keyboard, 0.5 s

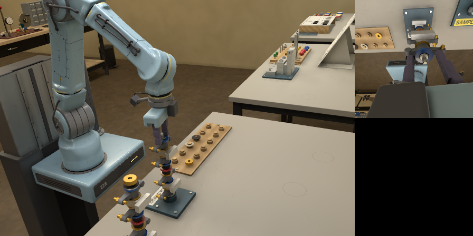R -74 432 820, 0 100 0, -34 0 -94, 42. Base. Camera 666, -4 43 90, 100 9 0

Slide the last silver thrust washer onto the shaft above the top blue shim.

> d7 r36 w38 q4
